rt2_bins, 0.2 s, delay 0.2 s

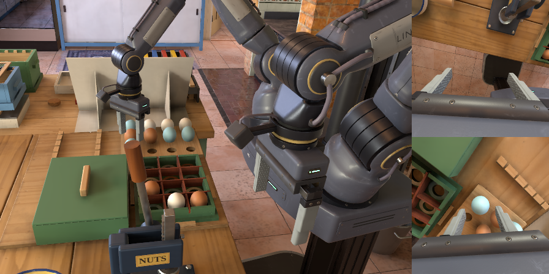R 458 -285 91, 0 0 -100, 59 -80 0, 58. L 327 302 269, 0 0 -100, 0 -100 0, 110. Base. Camera 593 659 631, -32 -81 -50, -94 33 6

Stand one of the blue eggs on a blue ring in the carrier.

0 128 128 117 128 128 129 120 128 128 128 128 128 128 0 128 128 128
